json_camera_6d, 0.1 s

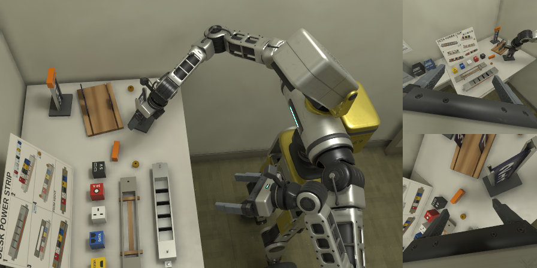R -222 -53 1571, -51 46 72, 53 -49 69, 100. L 74 146 1081, -85 1 53, 45 -52 73, 110. Base. Camera 1450, 6 -55 -83
{"right": {"position": [-0.222, -0.053, 1.571], "rotation": [-0.675, -0.738, -0.006, 0.531, -0.491, 0.691], "gripper": 0.100}, "left": {"position": [0.074, 0.146, 1.081], "rotation": [-0.278, -0.857, -0.434, 0.449, -0.516, 0.730], "gripper": 0.110}, "base": [0.000, 0.000, 0.000]}

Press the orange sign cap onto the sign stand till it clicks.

{"right": {"position": [-0.223, -0.051, 1.572], "rotation": [-0.682, -0.731, -0.024, 0.515, -0.504, 0.694], "gripper": 0.100}, "left": {"position": [0.074, 0.146, 1.081], "rotation": [-0.279, -0.857, -0.434, 0.449, -0.515, 0.730], "gripper": 0.110}, "base": [0.000, 0.000, 0.000]}
